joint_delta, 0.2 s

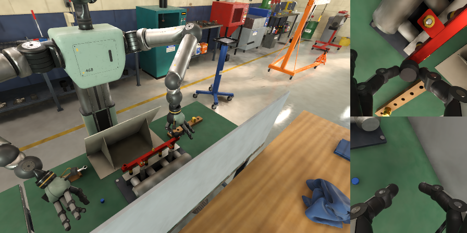R joints 81 76 -117 109 -7 -7 125, 578 -315 141, 64 39 -66, 77 -37 51, 30, tips 0 -25 144, 23 102 129, 0 23 146, -23 101 131. L joints 110 31 -130 109 -59 1 -156, 514 207 166, 8 7 -99, -76 -64 -11, 25, tips 0 23 144, 23 -82 144, 0 -20 146, -23 -88 140. Torso joints 873. Base. Camera 1021 -284 833, -58 54 -61, 65 76 5

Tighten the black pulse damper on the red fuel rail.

R500500500500500500500501t500499500i500500500m500500500r500503497 L500500500500501501495477t500494499i500500500m500509497r500500500 B500500500
